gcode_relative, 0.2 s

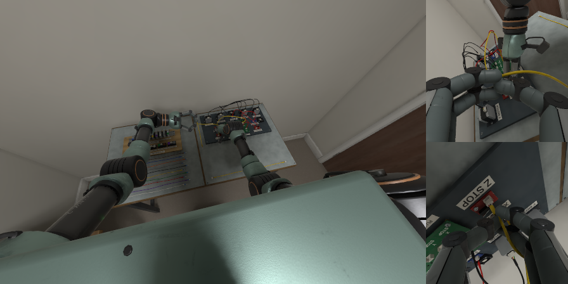R 622 -172 57, 54 14 -83, 44 79 42, 0, tips 0 -1 145, 12 6 147, -12 2 147. L 605 -38 219, 0 -95 -31, -77 20 -61, 0, tips 0 5 129, 12 -3 131, -12 -3 131. Base. Camera 118 -14 812, 50 -11 -86, -22 -98 0

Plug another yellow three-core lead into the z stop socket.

T1 G91 G1 X-0.7 Y0.3 Z-3.0
T2 G91 G1 X0.0 Y0.0 Z0.0 A0.0 B0.0 C0.0 S0.6
